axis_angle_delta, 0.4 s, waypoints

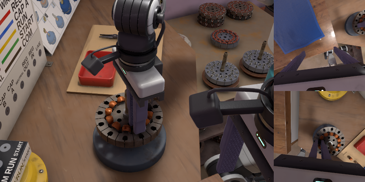R 499 16 895, 0 0 -100, 22 -97 0, 14. L 406 285 1007, 0 0 -100, 0 -100 0, 128. Camera 584 450 1401, -14 -72 -68, -98 19 0

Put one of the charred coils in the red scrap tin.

right position: -0.4 -0.2 3.6; rotation: 0.19 0.05 -0.98 1.0; gripper: 0.0
left position: -0.1 0.0 0.1; rotation: 0.06 -0.38 0.92 0.2
